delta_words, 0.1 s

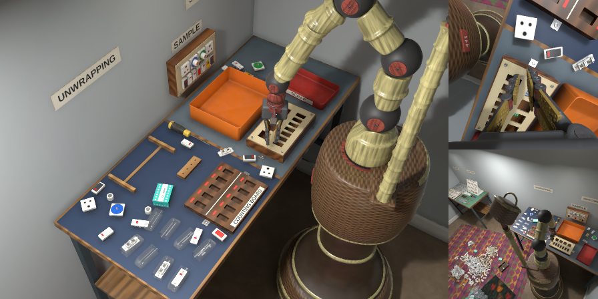R 181 1378 1281, 0 100 -1, -100 0 10, 15. Base. Camera 1474, 0 75 66, 100 0 0

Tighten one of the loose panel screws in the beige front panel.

R left 12 away 10 ccw 27 B500500500
